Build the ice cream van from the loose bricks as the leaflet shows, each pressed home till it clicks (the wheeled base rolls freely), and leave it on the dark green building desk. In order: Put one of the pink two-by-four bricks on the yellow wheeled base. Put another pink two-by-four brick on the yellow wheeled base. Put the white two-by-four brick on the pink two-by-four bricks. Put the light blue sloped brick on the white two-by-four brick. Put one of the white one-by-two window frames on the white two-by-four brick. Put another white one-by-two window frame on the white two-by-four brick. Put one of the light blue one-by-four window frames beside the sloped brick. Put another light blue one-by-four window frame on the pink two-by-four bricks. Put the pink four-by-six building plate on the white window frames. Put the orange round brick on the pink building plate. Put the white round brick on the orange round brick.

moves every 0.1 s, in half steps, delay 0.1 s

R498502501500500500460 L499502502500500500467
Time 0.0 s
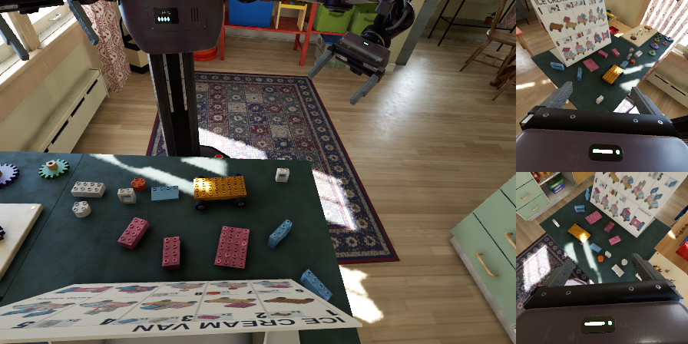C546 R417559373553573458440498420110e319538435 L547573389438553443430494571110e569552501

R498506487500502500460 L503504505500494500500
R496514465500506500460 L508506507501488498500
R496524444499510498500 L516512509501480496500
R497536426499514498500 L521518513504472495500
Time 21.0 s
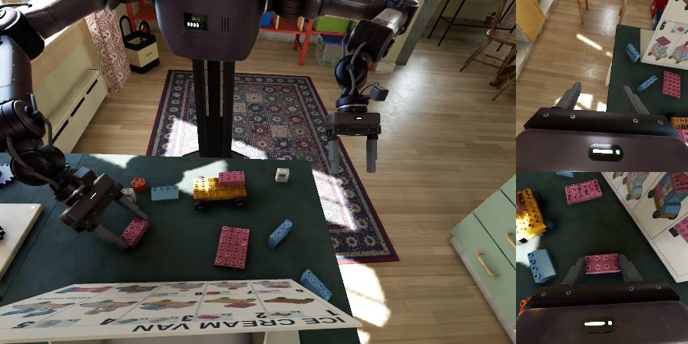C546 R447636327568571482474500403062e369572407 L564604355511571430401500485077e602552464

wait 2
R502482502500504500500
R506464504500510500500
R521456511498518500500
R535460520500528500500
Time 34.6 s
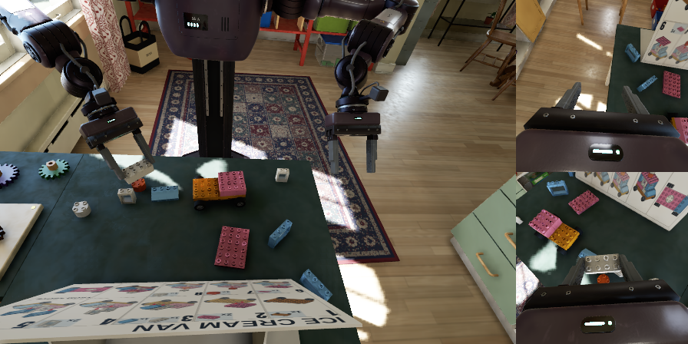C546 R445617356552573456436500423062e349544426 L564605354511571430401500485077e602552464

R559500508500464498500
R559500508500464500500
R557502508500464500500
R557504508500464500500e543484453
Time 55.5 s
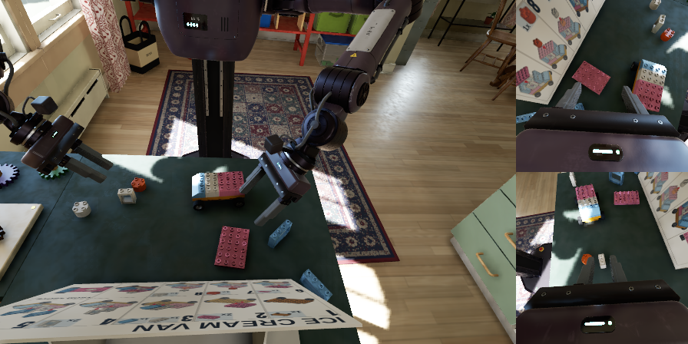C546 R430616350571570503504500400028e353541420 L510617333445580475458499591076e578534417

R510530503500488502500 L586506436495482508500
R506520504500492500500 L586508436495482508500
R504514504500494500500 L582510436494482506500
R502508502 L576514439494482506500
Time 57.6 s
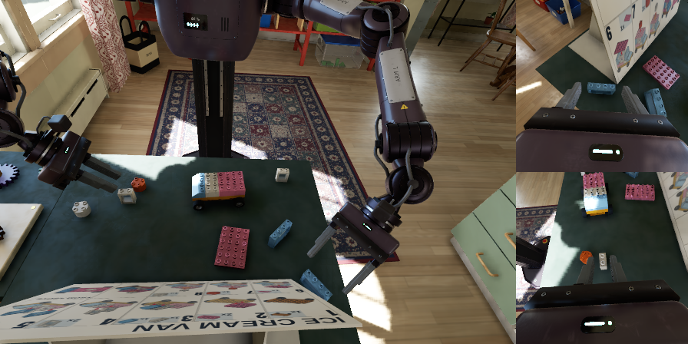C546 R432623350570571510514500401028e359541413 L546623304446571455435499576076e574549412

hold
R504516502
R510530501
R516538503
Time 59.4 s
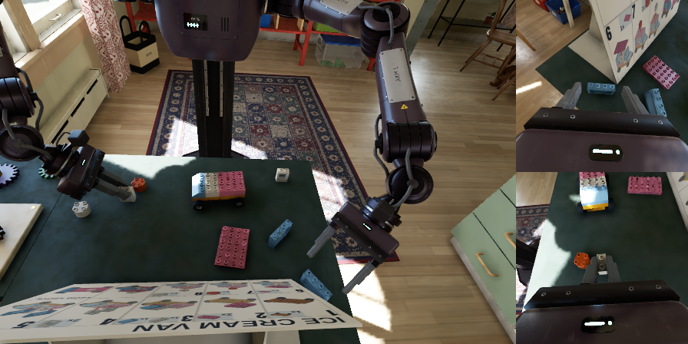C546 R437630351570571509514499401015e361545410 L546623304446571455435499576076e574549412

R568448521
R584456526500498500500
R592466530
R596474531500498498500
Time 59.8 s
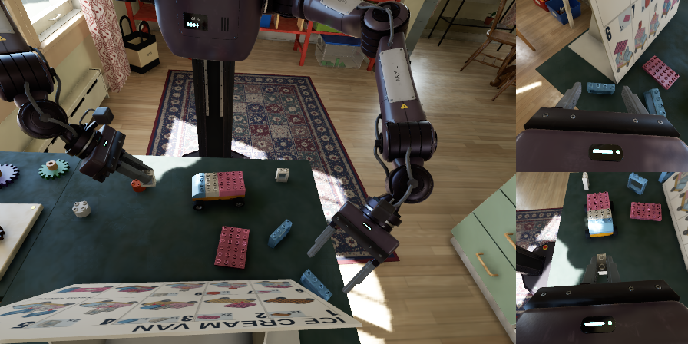C546 R452619355569571510515500401015e362542409 L546623304446571454435499576076e574549412

R598478531
R598484531500498500500e546490465
R598486529500498500500
R592490528500498498500
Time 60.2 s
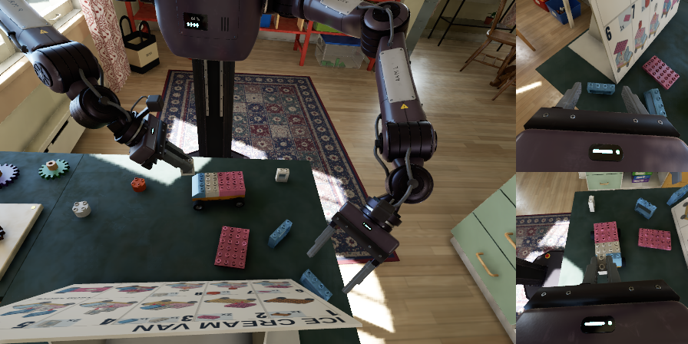C546 R475615362569571512517500401015e369541403 L546623304446571455435499576076e574549412

R582498528500498498500
R564506522
R543510515
R521514509
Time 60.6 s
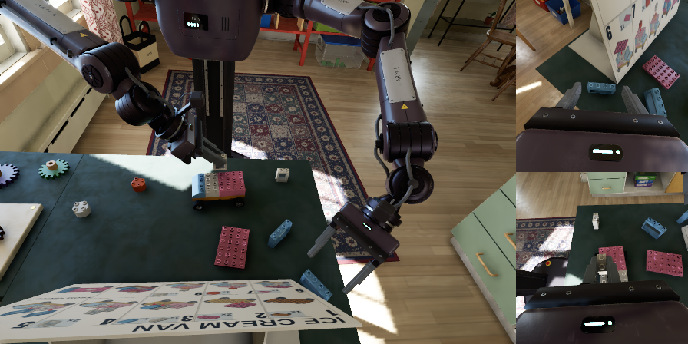C546 R491615367570571513518500402015e379542397 L546623304446571455435499576076e574548412

R504516504
R498512502
R496506500
hold
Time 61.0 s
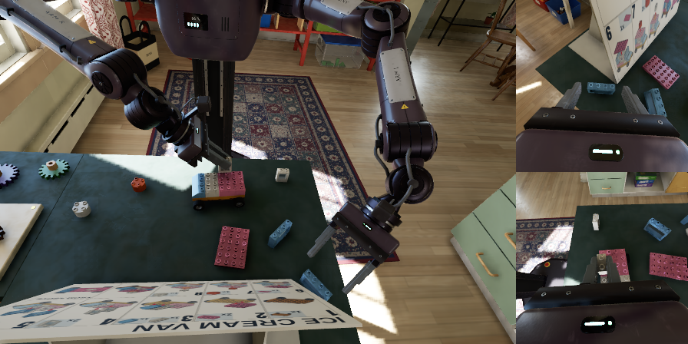C546 R493617368570571512518500402015e381544395 L546623304446571455435499576076e574548412

R498502502
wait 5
R498502500500498500500
R496504500
R496506500
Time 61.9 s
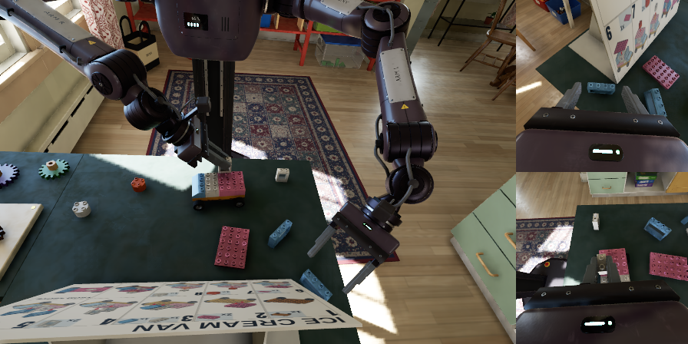C546 R493617368570571513518500402015e381544395 L546623304446571454435499576076e574548412

R496506502498500500500
R498506502
R498506502
hold
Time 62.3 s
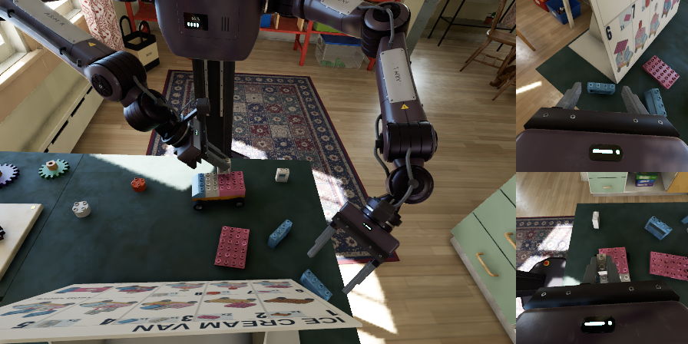C546 R493618367569571513519499402015e381544395 L546623304446571455435499576076e574548412

hold
R498504502
hold
R498506500
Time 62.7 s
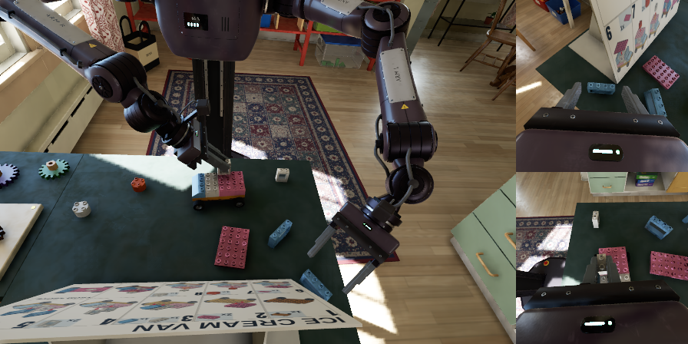C546 R493619368569571513519499402015e381544395 L546623304446571454435499576076e574548412

R498506500
R498508502500500502500
R498512502
R498516502
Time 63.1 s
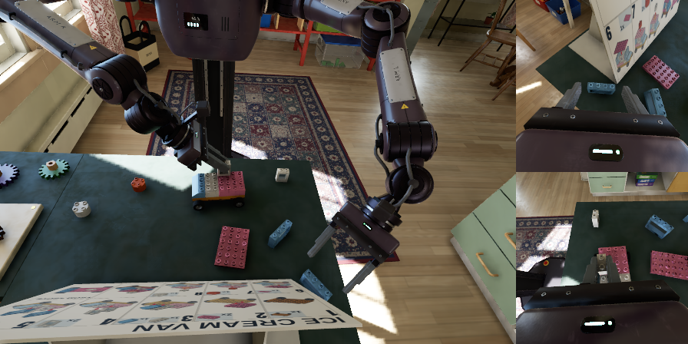C546 R493620367569571513519499402015e382545395 L546623304446571454435499576076e574548412

R498516502500500502500
R496516502
R496514502
R496510502500500502500
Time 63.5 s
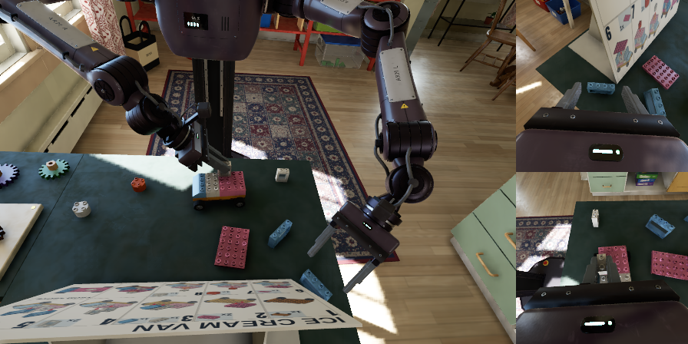C546 R493620367569571513519499402015e382545395 L546623305446571454435500576076e574549412

R496506502
R496504502
R496502502500500500500
hold
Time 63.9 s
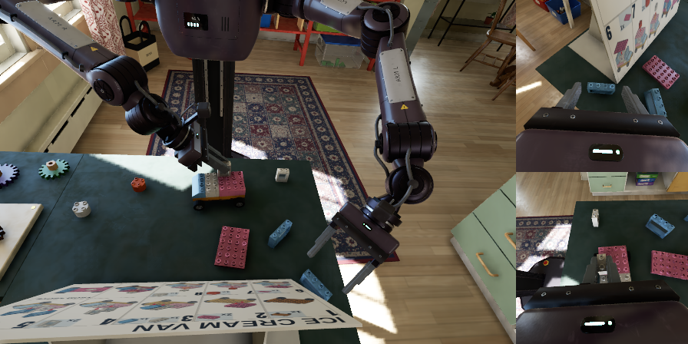C546 R493620367569571513519499402015e382545395 L546623304446571455435499576076e574549412

hold
R498500502498498502500
R498500500496496504500
R498500500496498504500
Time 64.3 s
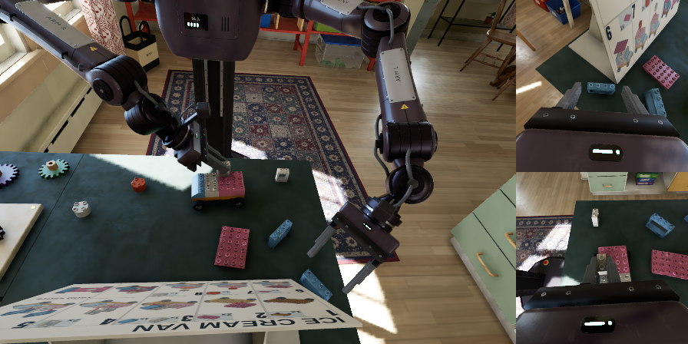C546 R492620367569571513519499402015e382545395 L546623304446571455435499576076e574549412

hold
R498502502
R498504502
R498506502
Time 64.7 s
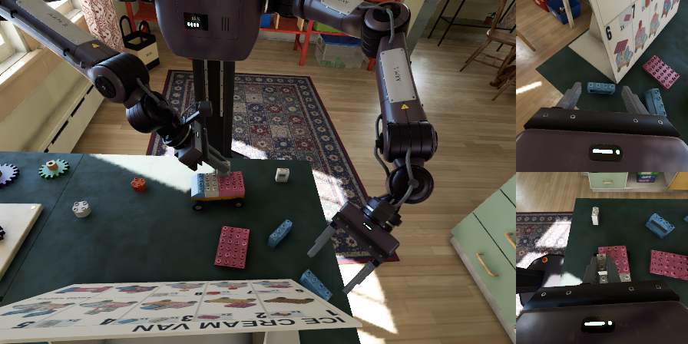C546 R492620367567573512520498402015e383544395 L546623304446571454435499576076e574548412

R498508502
R498514502500500502500
R498518502500500504500
hold
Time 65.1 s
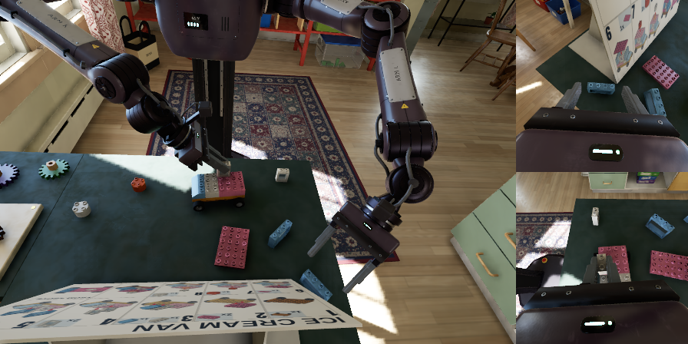C546 R493620367568573512520498402015e383544394 L546623305446571454435499576076e574548412

hold
R496512502
R494506502500500502500
R496504502
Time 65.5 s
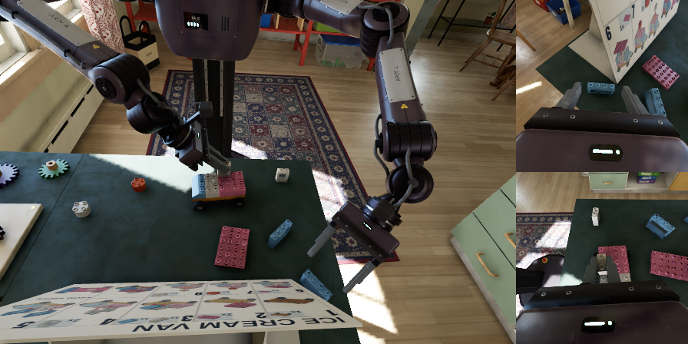C546 R493620367568573513520498402015e383544394 L546623305446571454435499576076e574549412

R498502502
hold
R498502502498500500500
hold
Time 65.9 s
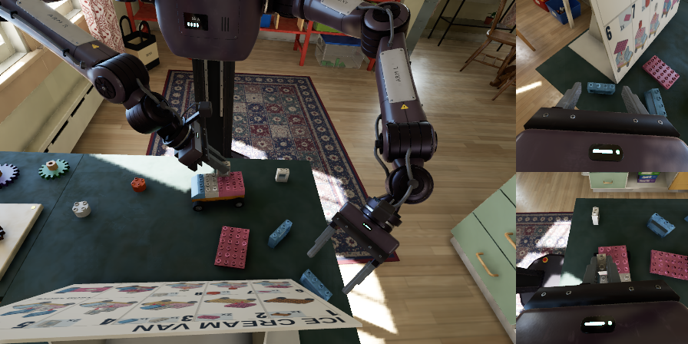C546 R492620367567573513520498402015e383544394 L546623304446571455435499576076e574549412

hold
hold
hold
hold
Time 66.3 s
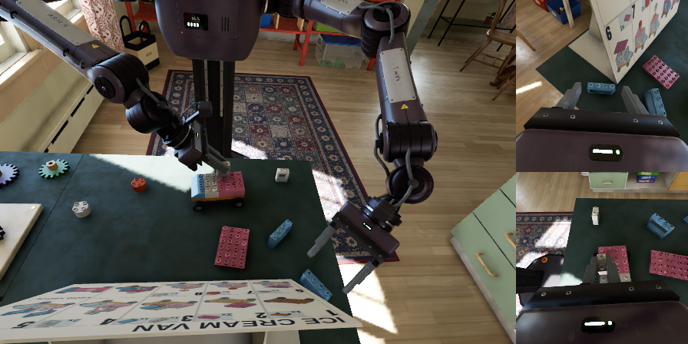C546 R492620367567573512520498402015e383544395 L546623304446571454435499576076e574548412

hold
R496502500502500498500
R496502500504500494500
hold
hold
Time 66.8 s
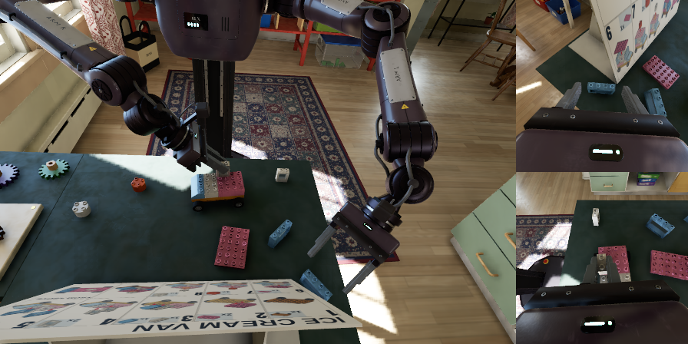C546 R492620367569571514520499402015e382545395 L546623304446571454435499576076e574548412

R498504500
R500506502
R498508502
R498510500
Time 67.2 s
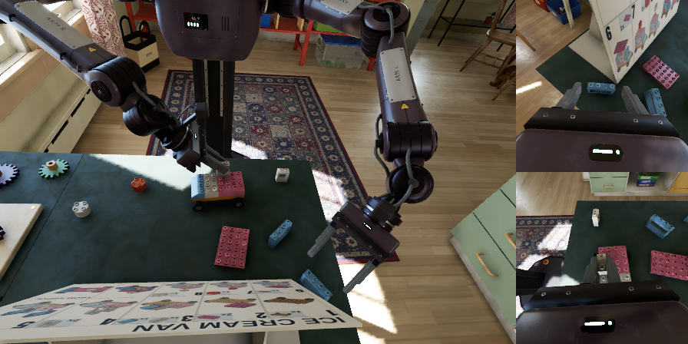C546 R492620367570571513520499402015e382545395 L546623305446571454435499576076e574548412

R498516500498500502500
R498520500498500504500
hold
hold
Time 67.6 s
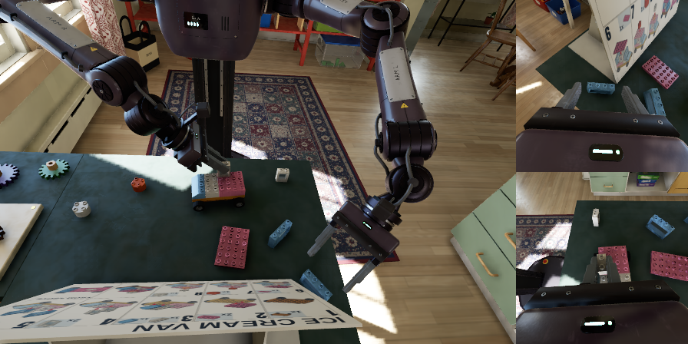C546 R492620367569571513520498402015e382545395 L546622305446571454435500576076e574549412

R496514500
R494508500500500500500
R496506500
R498504500
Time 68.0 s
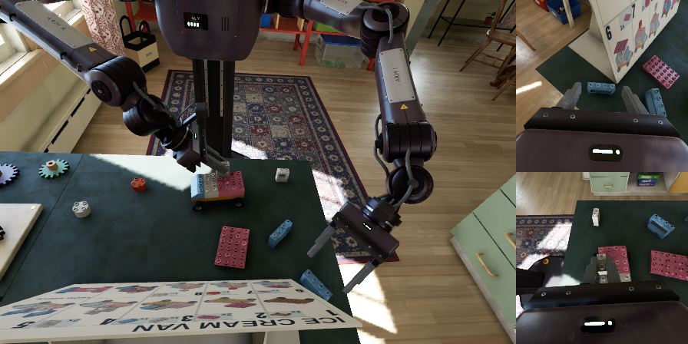C546 R492620367569571514521499402015e382545395 L546623304446571455435499576076e574549412

hold
hold
hold
hold
R498502500500500500510
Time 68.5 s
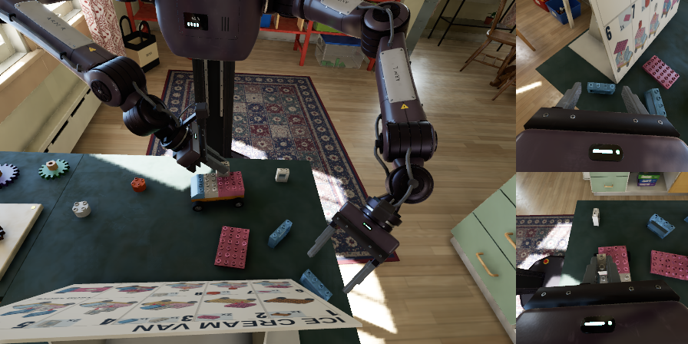C546 R492620367569571514521499402015e382545395 L546623304446571454435499576076e574549412

R498502500500500500508
hold
hold
hold
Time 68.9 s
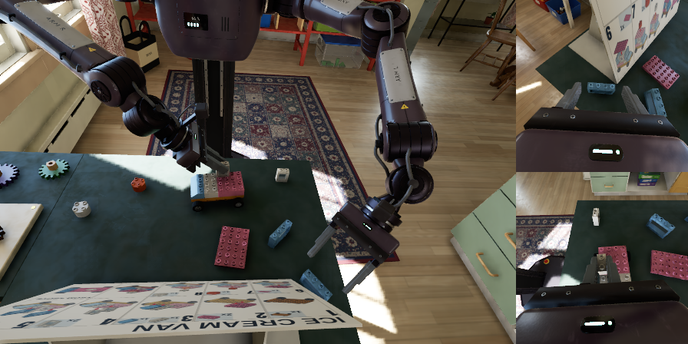C546 R492620367569571514521499402015e382545395 L546623304446571455435499576076e574549412

R500502502
hold
hold
hold
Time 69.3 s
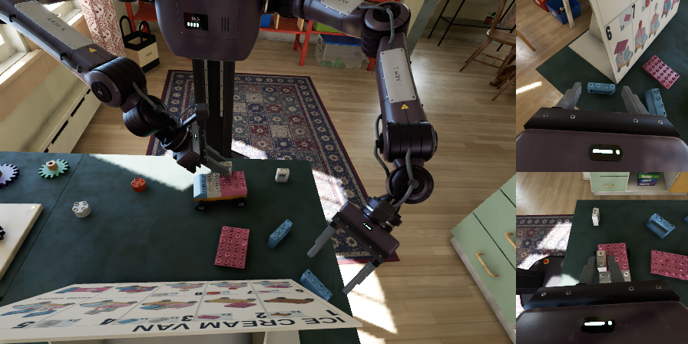C546 R492621367569571514521499402023e382545395 L546623304446571454435499576076e574548412

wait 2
R494480500
R494458502500502498500
R519454511500504498500e504470502
R548464521500506500506e525476490
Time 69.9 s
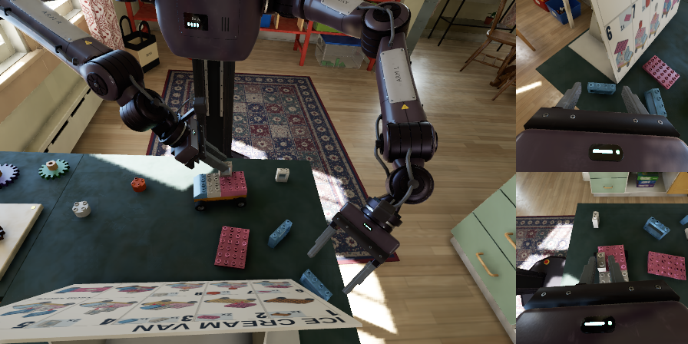C546 R492616367570570513520499402023e380543396 L546623304446571455435499576076e574548412

R574480527500510500500
R586498530500512500500
R588516532502510498500
R586524528500510498500
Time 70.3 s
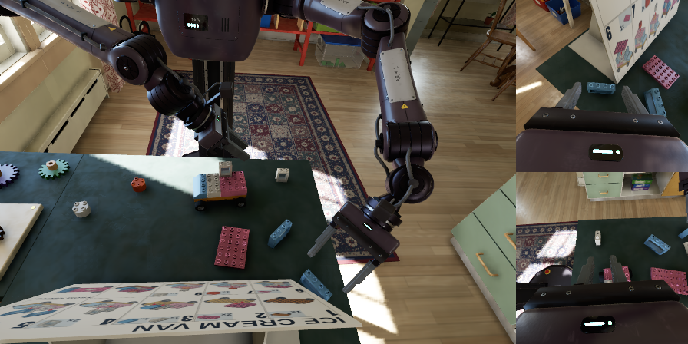C546 R506611372570571509513499401029e389542392 L546623304446571454435499576076e574549412

R574532523500510498500
R557538518500508498500
R539536511500506498500
R522530506500506500500
